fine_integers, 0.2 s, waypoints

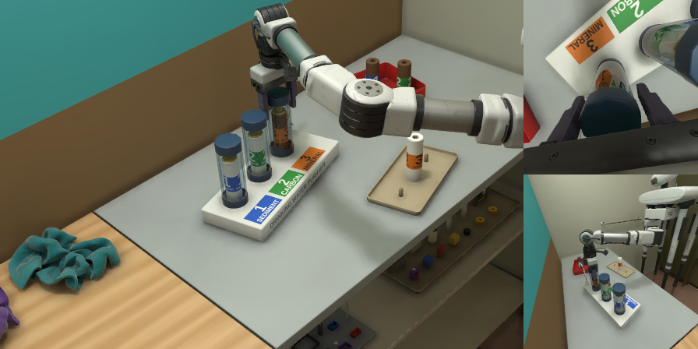R 846 144 1015, 1 0 -100, 14 99 0, 70. Base. Camera -278 1194 1949, 61 -53 -59, -70 -71 -8
84603,14359,101506,2153,31258,-47,6972,0,0,0

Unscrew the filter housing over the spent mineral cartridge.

84608,14339,101515,2135,31260,-39,2972,9,-5,-3
